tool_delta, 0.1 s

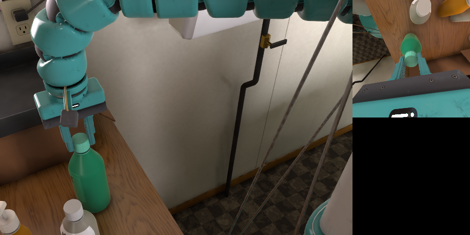R -183 518 499, -1 100 0, -89 -1 -46, 30. Camera 713, 0 68 74, 100 0 0

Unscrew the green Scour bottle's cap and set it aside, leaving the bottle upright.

R499499508500499467470
